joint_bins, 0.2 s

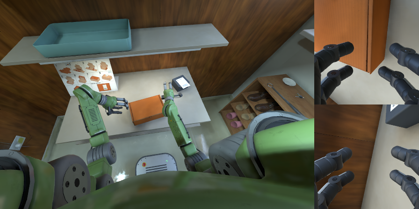R joints -13 -20 26 91 122 36 25, 619 -173 156, 96 -18 -23, -27 -21 -94, 50, tips 18 -26 146, 18 40 147, -18 41 147, -18 -26 147. L joints 15 -13 52 77 152 152 37, 480 167 149, 9 -52 -85, -14 84 -53, 46, tips 18 37 147, 18 -25 146, -18 -27 147, -18 25 147. Torso joints 747. Base. Camera 100 -9 778, 51 -7 -86, -14 -99 0

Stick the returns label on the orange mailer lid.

160 127 124 119 156 70 131 92 128 128 128 128 126 128 128 126 128 128 128 128 128 127 128 129 128 128 128 52 128 122 128 128 131 128 128 131 128 128 125 128 128 128 128 128
